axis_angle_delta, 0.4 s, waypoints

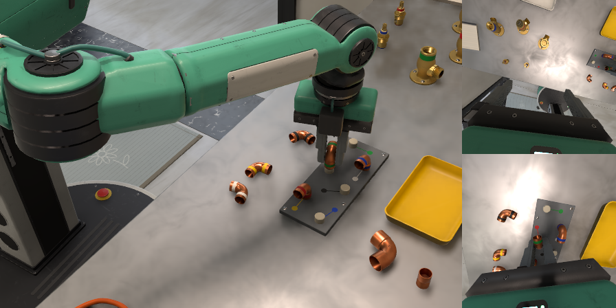R 655 59 41, 0 1 -100, 97 26 0, 16. L 602 374 245, 0 0 -100, 0 -100 0, 110. Camera 904 -583 688, -41 60 -69, 85 52 -5

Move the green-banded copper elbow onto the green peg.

right position: 0.1 0.6 1.6; rotation: 0.10 0.02 -0.99 8.8; gripper: 0.0
left position: 0.0 0.0 0.0
